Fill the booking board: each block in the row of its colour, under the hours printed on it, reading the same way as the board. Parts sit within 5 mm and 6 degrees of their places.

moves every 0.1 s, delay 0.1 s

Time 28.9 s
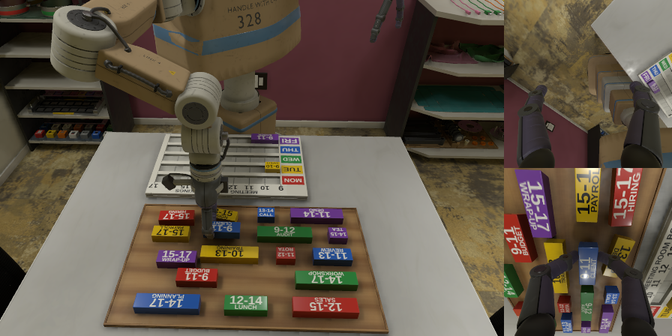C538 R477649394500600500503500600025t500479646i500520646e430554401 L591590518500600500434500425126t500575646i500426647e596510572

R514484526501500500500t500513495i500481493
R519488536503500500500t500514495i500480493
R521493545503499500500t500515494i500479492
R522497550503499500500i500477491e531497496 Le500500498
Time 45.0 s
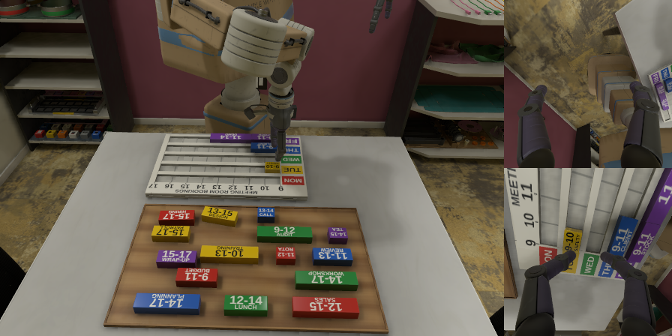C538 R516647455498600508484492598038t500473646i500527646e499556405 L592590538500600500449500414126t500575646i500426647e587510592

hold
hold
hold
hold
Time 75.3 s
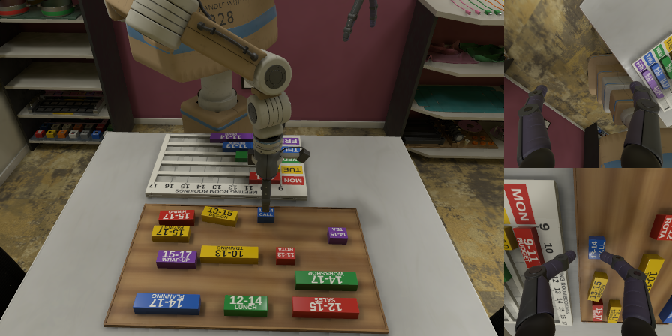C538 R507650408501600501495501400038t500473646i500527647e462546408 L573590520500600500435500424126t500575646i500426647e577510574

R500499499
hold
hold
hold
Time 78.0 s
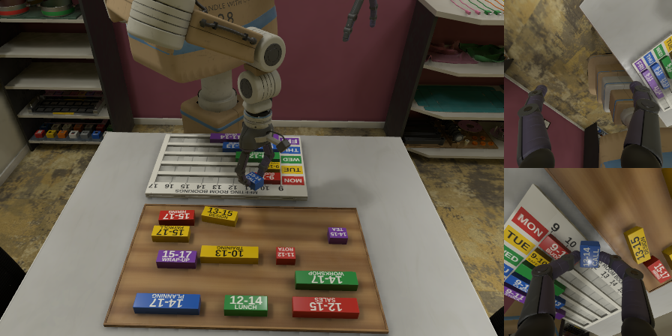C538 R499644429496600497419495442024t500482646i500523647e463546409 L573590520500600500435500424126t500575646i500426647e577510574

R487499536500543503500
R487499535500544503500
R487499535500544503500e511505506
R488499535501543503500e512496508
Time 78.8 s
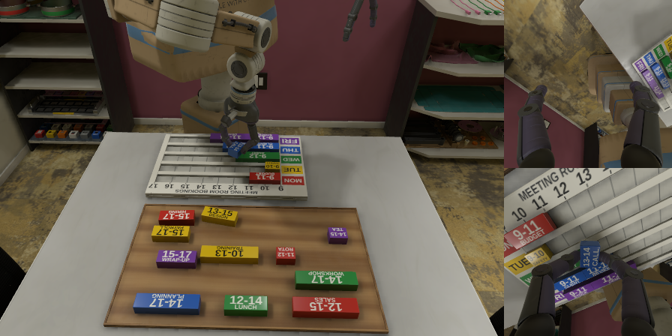C538 R487644461491599509427487568024t500482646i500523647e471551413 L573590520500600500435500424126t500575646i500426647e577510574

R489503529502537501500
R491501524502530501500e505508504
R492500518502522501500e504503503
R495499510501512500500e501501500
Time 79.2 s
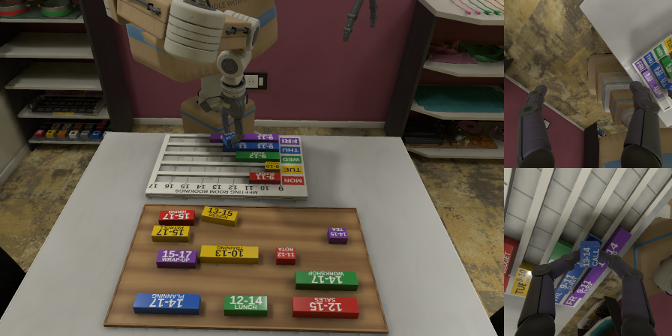C538 R483645471494599514461485591024t500482646i500523647e474555415 L573590520500600500435500424126t500575646i500426647e577510574

R498499503501504500500
hold
hold
hold
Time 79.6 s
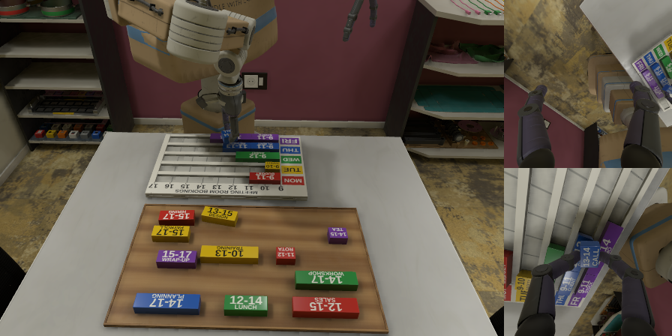C538 R483645472495599515468484593024t500482646i500523647e474555415 L573590520500600500435500424126t500575646i500426647e577510574

hold
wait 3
R499499500 B501501496
B502502484
R499499500 B504505467
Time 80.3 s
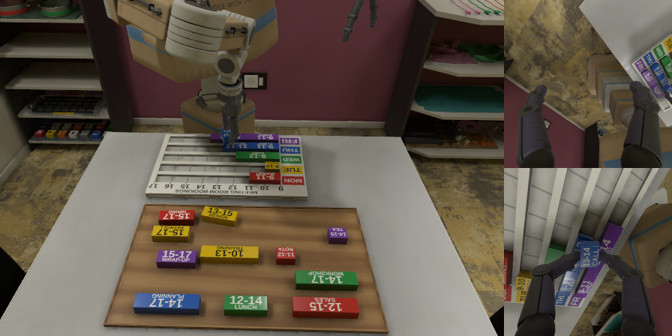C538 R482646472495599516471484594024t500482646i500523647e472555415 L573590517500600500432500427126t500575646i500426647e578510572

B506507451
B508508441
B509509436
B509509436
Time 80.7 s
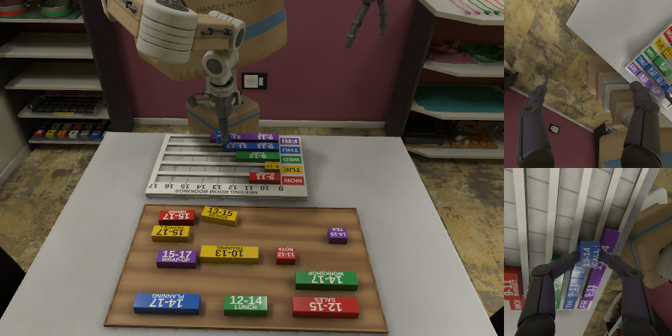C538 R477646471498599516486484598024t500482646i500523647e457555417 L574590501500600500421500438126t500575646i500426647e588510553

B508509441
B507507450
B505505465
B503503480
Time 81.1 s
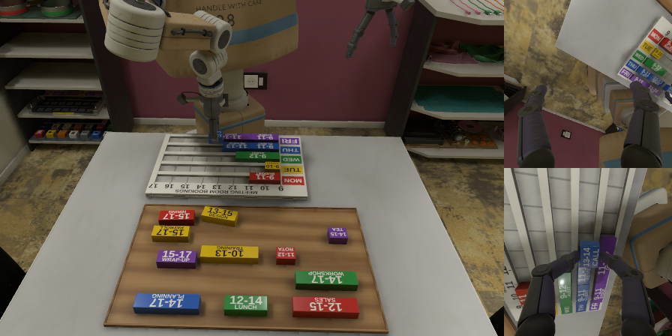C538 R472646471500599516501484599024t500482646i500523647e444555420 L573590486500600500413500451126t500575646i500426647e595510535

hold
hold
hold
hold
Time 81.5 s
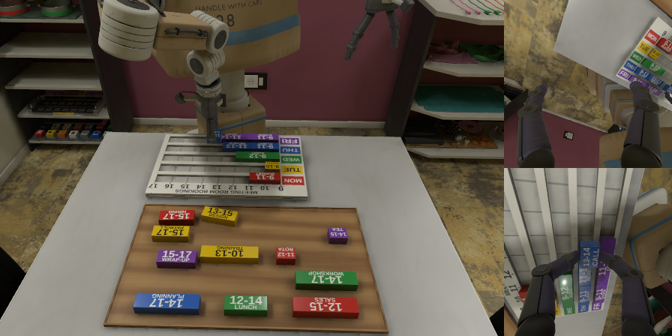C538 R472645471501599516502484599024t500482646i500523647e444555420 L573590485500600500412500452126t500575646i500426647e595510534

R499500500
R500505499
R500511499501500500500
R500514500t500516494i500472488
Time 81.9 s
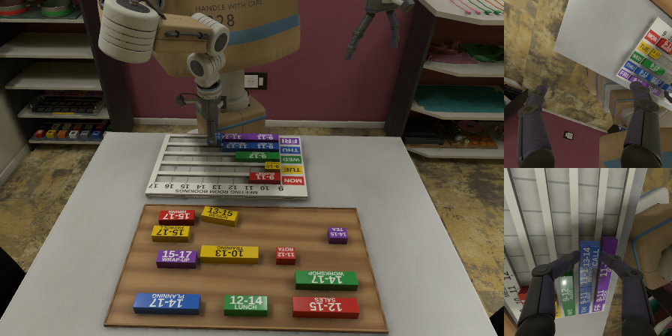C538 R472649470500599517502483598024t500482646i500523647e443558420 L573590485500600500413500452126t500575646i500426647e595510534

R500514500
R500508500
R501503499
R501502500
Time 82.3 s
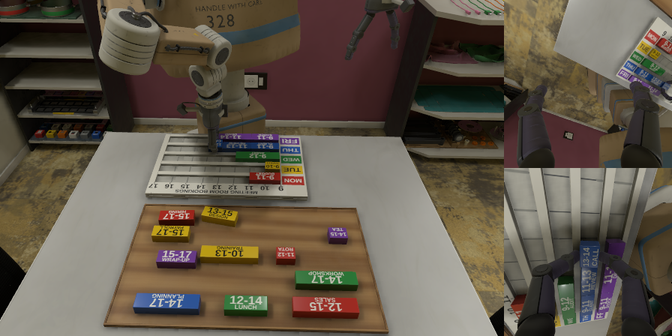C538 R473653470500598517502483598024t500482646i500522646e443561420 L573590485500600500413500452126t500575646i500426647e595510534

R501503501
hold
hold
R499499501
hold
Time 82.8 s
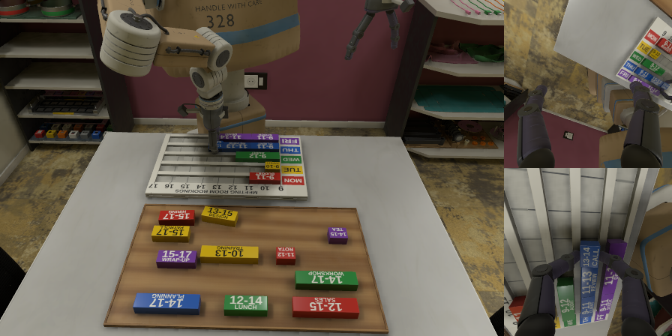C538 R473653470500599517502483599024t500482646i500522646e443562420 L573590485500600500413500452126t500575646i500426647e595510534

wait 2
R500499500t500514495i500476491
Rt500506498i500490497
Rt500499500i500501500
R500500500t500497500i500503500
Rt500495500i500504500
Rt500491500i500505500
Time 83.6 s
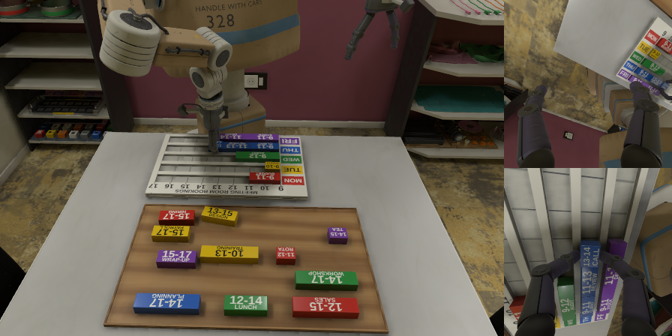C538 R473653470500599517502483599029t500481646i500526647e443562420 L573590485500600500413500452126t500575646i500426647e595510534

Rt500489501
Rt500490501i500501500
R499499501t500496501
R499490500t500501500
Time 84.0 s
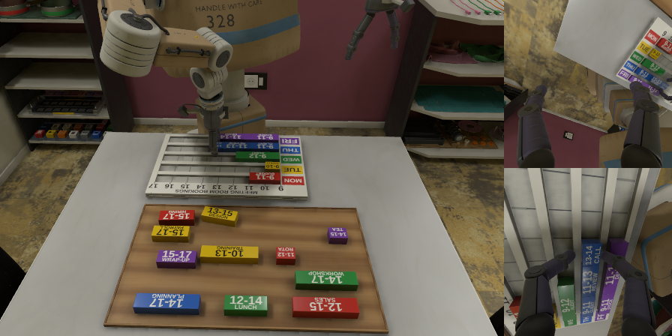C538 R473654470500599517502483598043t500470646i500529647e443562420 L573590485500600500413500452126t500575646i500426647e595510534

R499481499t500503500i500499500
R498484491499500500500
R496493481i500499500
R494496468498500500500i500499500
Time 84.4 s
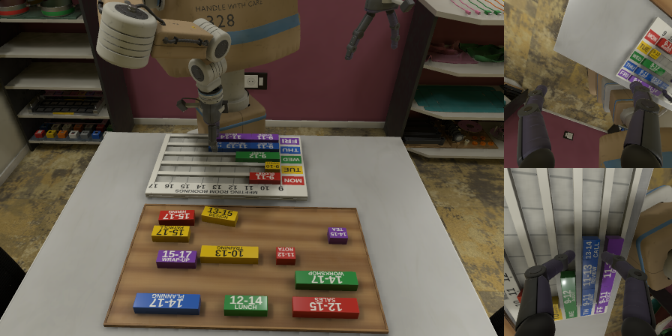C538 R473648467501599516502484599039t500472646i500528647e439557419 L573590485500600500413500452126t500575646i500426647e595510534

R493494458498500500500
R491495450497500500500
R491497446497500500500
R491499444496500501500e479491498
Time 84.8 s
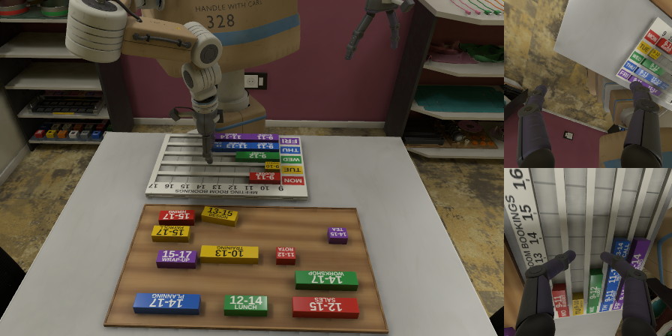C538 R470647448501599513502487599038t500472646i500527647e426553417 L573590485500600500413500452126t500575646i500426647e595510534

R491499444496500500500e483491500
R491499446496500500500
R490499445496500500500
R490499444496500500500
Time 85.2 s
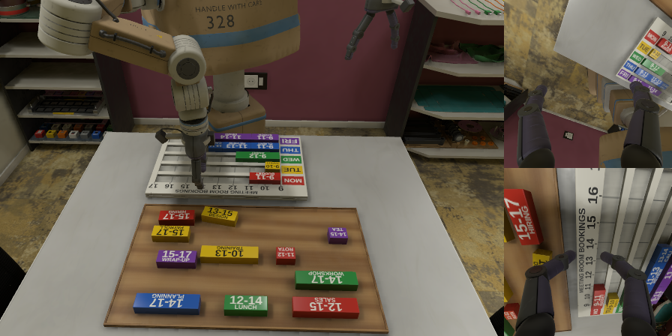C538 R467647422500600509502491600038t500472646i500527647e419551417 L573590485500600500413500452126t500575646i500426647e595510534

R491498446496500500500
R491498445496500501500
R492499446496500501500
R492501448496500500500
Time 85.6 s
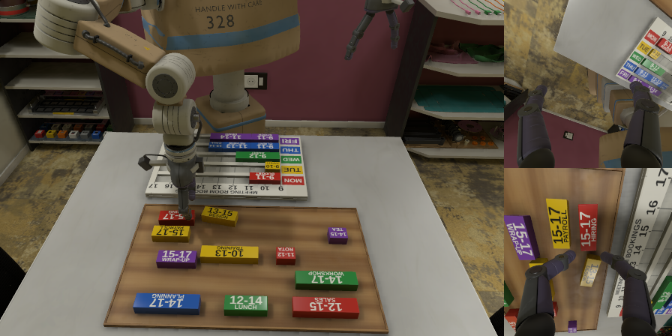C538 R463647398500600505502495600038t500472646i500527647e422551417 L573590485500600500413500452126t500575646i500426647e595510534

R493504452496499500500
R495506461496499500500
R496505472
R498503485498500500500
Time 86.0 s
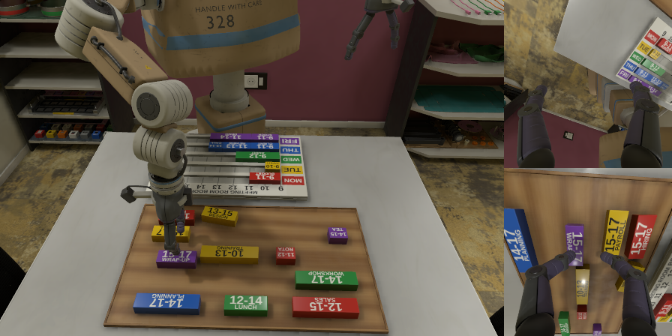C538 R461649378500600501501499600038t500472646i500527647e432556417 L573590484500600500413500452126t500575646i500426647e595510534

hold
hold
R500499502
hold
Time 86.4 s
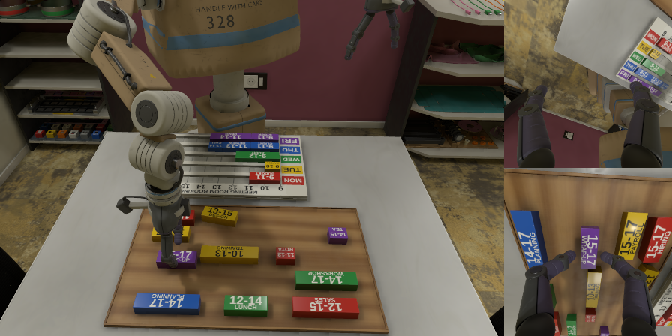C538 R460650375500600500501500600038t500472646i500527647e433556418 L573590485500600500413500452126t500575646i500426647e595510534

R500500502t500504500i500496500
R499507503t500506500i500490500
R499516503499500501500i500495500
R500513502t500506500i500495500
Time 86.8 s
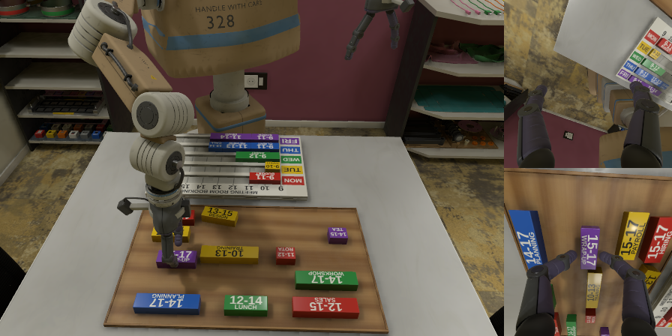C538 R460653375500600500501500600029t500477646i500522647e434559418 L573590485500600500413500452126t500575646i500426647e595510534

Rt500503499i500497499
Rt500507497i500489496
Rt500507497i500487496
R499489502t500509497i500486495
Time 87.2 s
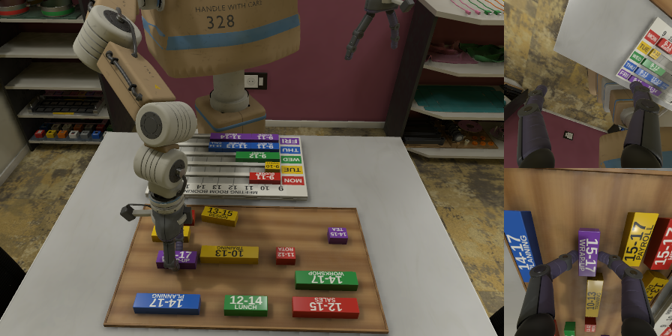C538 R461655375499600499501501600026t500479646i500521646e434560418 L573590485500600500413500452126t500575646i500426647e595510534

R499478503500501500500t500510497i500485495
R496476507500507500500t500511497i500484495
R492480512499515500500i500483494
R487486518499524500500t500512496i500481493
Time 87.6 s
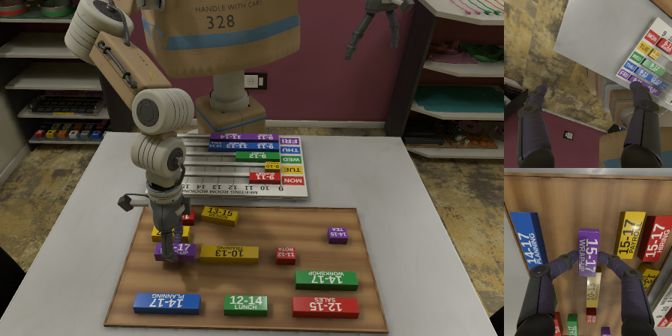C538 R460648377499600499509501600025t500479646i500520646e427554417 L573590485500600500413500452126t500575646i500426647e595510534

R483490523499532500500
R481494526499537501500t500514495i500479492
R480496528498541501500e472499503 Le499500498
R479498529498542502500t500516494i500477491e476497503
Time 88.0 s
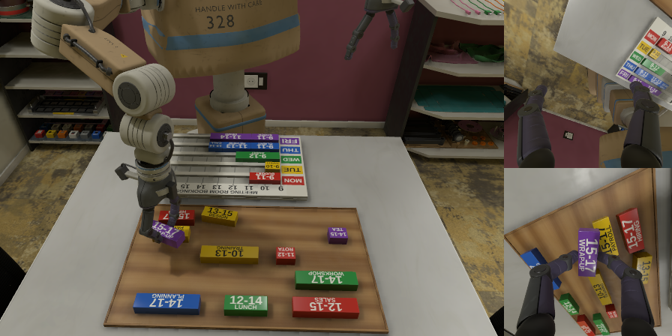C538 R452644386498600497556504583025t500479646i500520646e412552417 L573590485500600500413500452126t500575646i500426647e595510534

R479499529499542502500t500517494i500476490e481495503
R479499530500544502500t500517493i500475489e483497504
R479499529500544502500e485494504
R478499530500544502500e483497505
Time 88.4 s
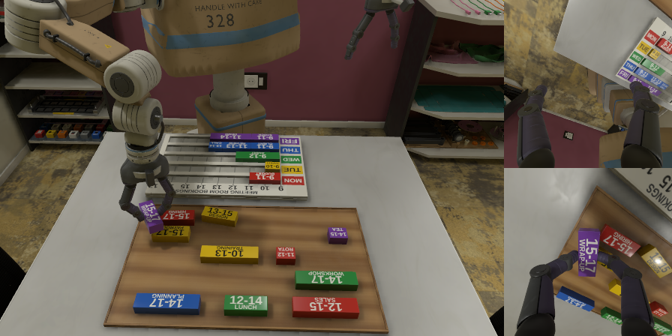C538 R441645400492600498597508525024t500480646i500520646e403550419 L573590485500600500413500452126t500575646i500426647e595510534

R478498529501543502500t500517493i500474489e483495505
R478499529501544502500e483497506
R479499529501543503500
R479499529502543503500
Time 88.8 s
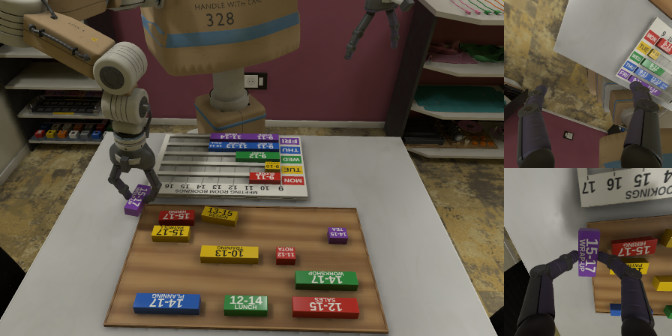C538 R432645410490599503594510469024t500480646i500520646e394550422 L573590485500600500413500452126t500575646i500426647e595510534

R479498529502544502500
R479500527502541501500
R480503525502537501500
R485502521502531501500
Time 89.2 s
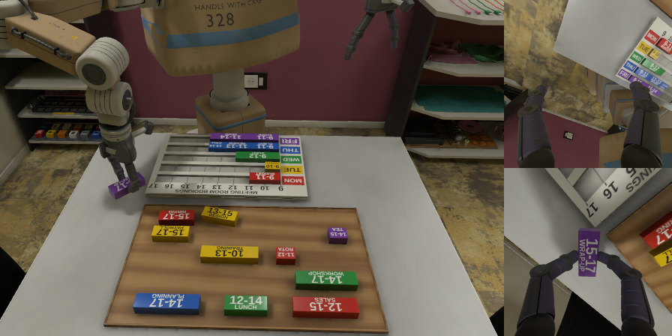C538 R423645422492599512558514420024t500480646i500520646e382553428 L573590485500600500413500452126t500575646i500426647e595510534

R489499516502523501500
R494498510501513501500
hold
hold
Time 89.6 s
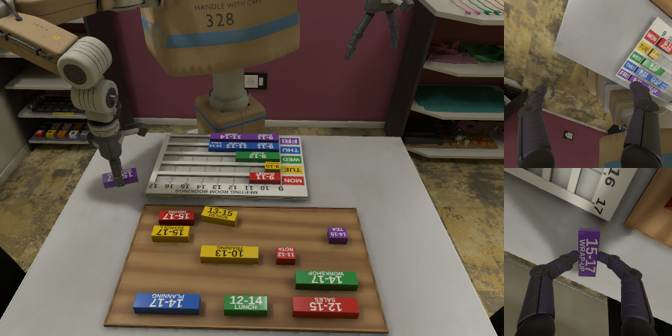C538 R419646428495599515532516407024t500480646i500520646e377554431 L573590485500600500413500452126t500575646i500426647e595510534

R500498501500500500500
R500498501
B500502499
B499509493
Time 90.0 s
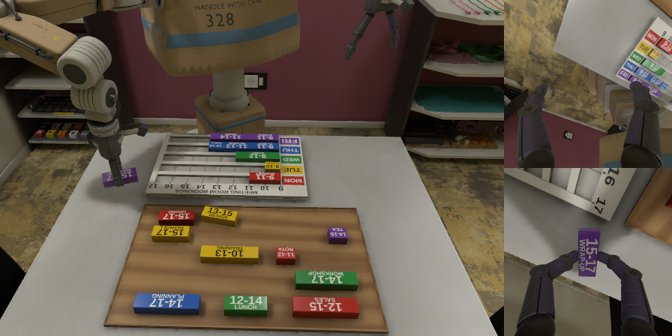C538 R419645428495599515532516407024t500480646i500520646e377554432 L573590485500600500413500452126t500575646i500426647e596510534

B498521483
B497534474
B496545467
B496554460
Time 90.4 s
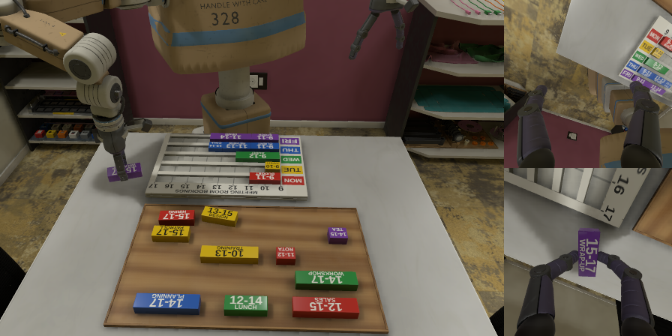C538 R422646437496599516526516405024t500480646i500520646e382554446 L579590485500600500410500457126t500575646i500426647e607510533

B496560454
B496561453
B496563452
B496561454
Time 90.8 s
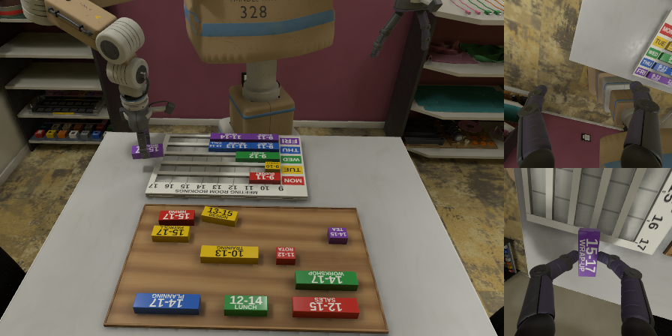C538 R434645463498599516511516402024t500480646i500520646e394554475 L597590485500600500404500471126t500575646i500426647e629510528

B496557457
B496547464
B497538471
B498528479
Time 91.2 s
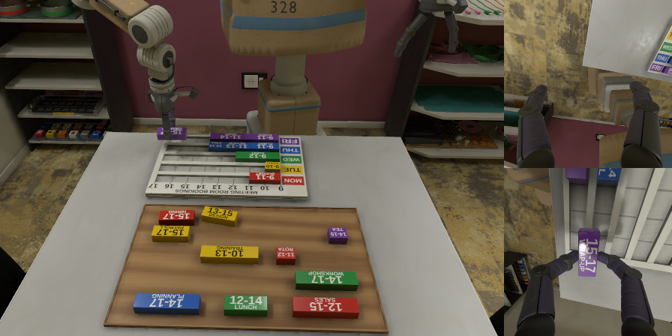C538 R444645478500599516501516401024t500480646i500520646e407554496 L609590484500600500402500481126t500575646i500426647e646510523

B499515489
hold
hold
hold
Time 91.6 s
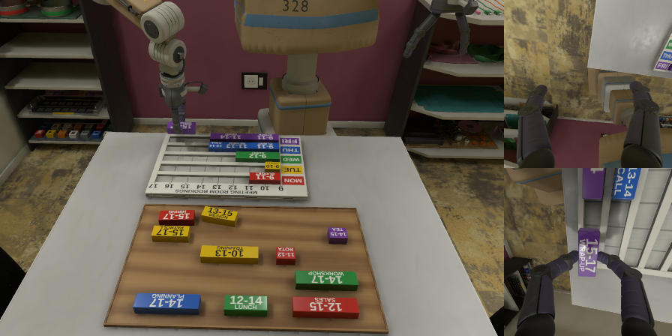C538 R447645482500599516498516401024t500480646i500520646e409554500 L611590483500600500401500484126t500575646i500426647e649510521

hold
hold
hold
hold
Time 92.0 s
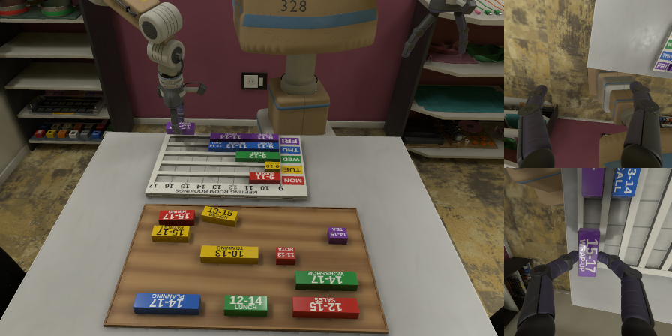C538 R447645482500599516498516401024t500480646i500520646e409554500 L611590483500600500401500484126t500575646i500426647e649510522

hold
R502501502500500499500
R504504502499500498500
R503505502
R501506502
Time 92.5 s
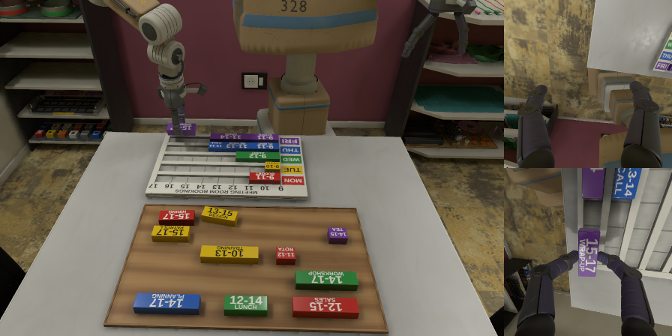C538 R448647482502599515498516401024t500480646i500520646e409555500 L611590483500600500401500484126t500575646i500426647e649510522

R500510502
R500512501
R500508500
R499503499
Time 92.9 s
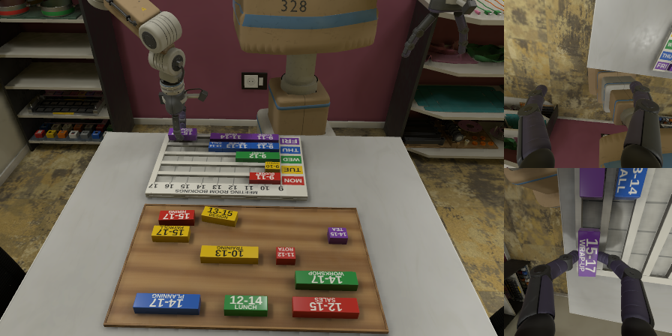C538 R448652483502599516498516401024t500480646i500520646e409557499 L611590483500600500401500484126t500575646i500426647e649510522

R499501501495500500500
R500502504492501500500
R500501503494501500500
hold
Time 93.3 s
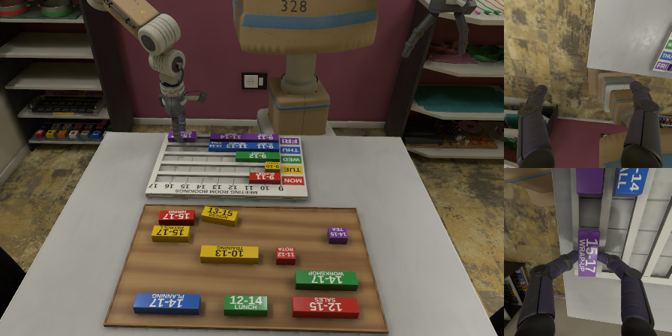C538 R447654483503600508498508400024t500480646i500520646e407558503 L611590483500600500401500484126t500575646i500426647e649510522

hold
hold
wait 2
R501498501
hold
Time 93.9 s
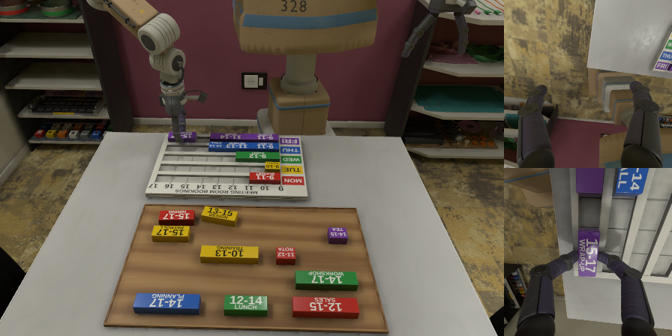C538 R447654483503600508498508400025t500479646i500520646e407558503 L611590483500600500401500484126t500575646i500426647e649510521

hold
Rt500509497i500486495
Rt500501500i500499500
Rt500498500i500502500
Rt500496500i500504500
Rt500494500i500505500
Ri500505500
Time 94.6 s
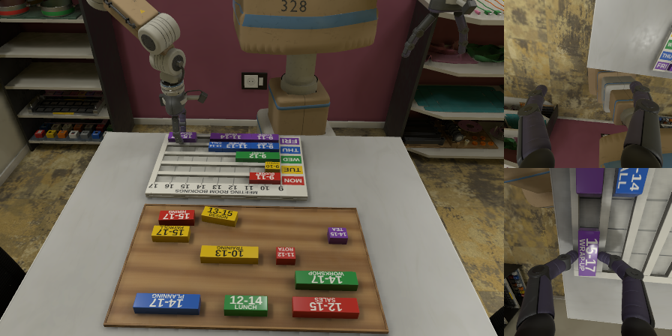C538 R447654483503600508498508400033t500475646i500524647e407557503 L611590483500600500401500484126t500575646i500426647e649510522

Rt500498500i500503500
hold
R501493501
R501483500
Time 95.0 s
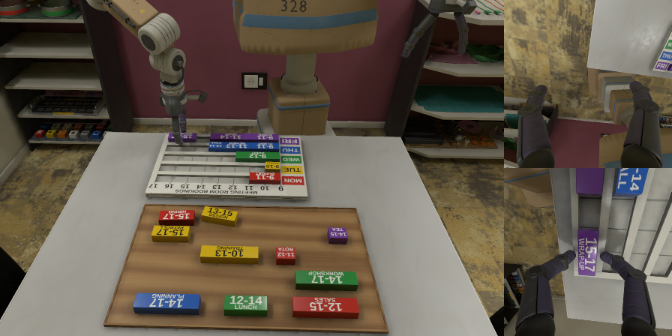C538 R447652483503600508498508400038t500473646i500527647e407557503 L611590483500600500401500484126t500575646i500426647e649510522

R501480500
R500485501
R500492501
hold
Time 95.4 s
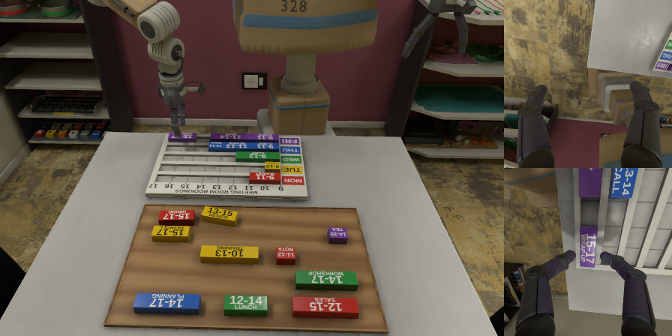C538 R447647482503600508498508400038t500473646i500527647e406555505 L611590483500600500401500484126t500575646i500426647e649510521

hold
hold
B501499503
B503497512
B505495524
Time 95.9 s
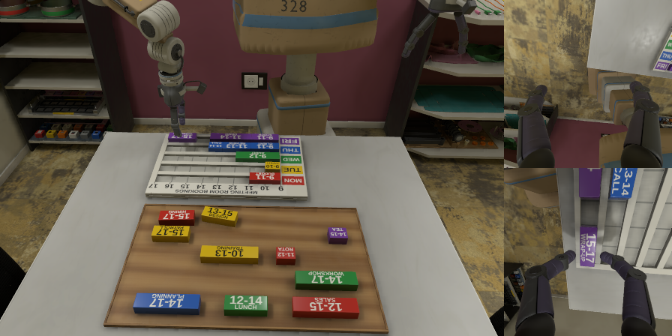C538 R447647482502600508498508400038t500473646i500527647e407555502 L611590484500600500401500484126t500575646i500426647e649510523

B508492536
B511489548
B513487557
B515485565
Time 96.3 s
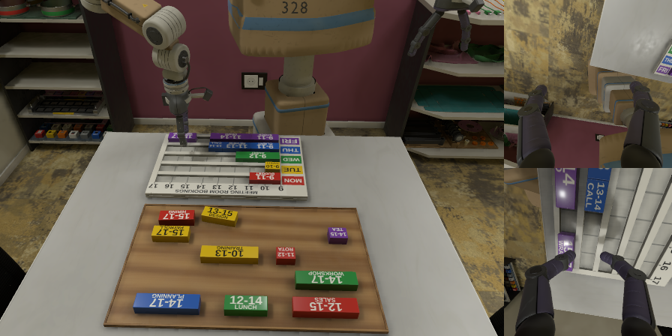C538 R456647464501600508513508401038t500473646i500527647e412555479 L618590489500600500405500469126t500575646i500426647e649510533

B517484571
B517484573
R501498501 B517484574
B518483576
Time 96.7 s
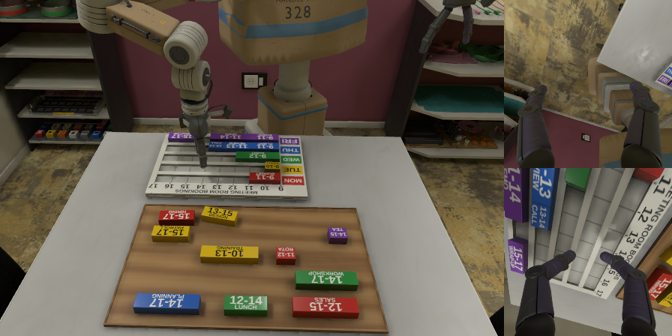C538 R471647442500600509532508406038t500473646i500527647e427555444 L624590498500600500413500452126t500575646i500426647e647510550

B517484571
B515485567
B514486560
B512488551
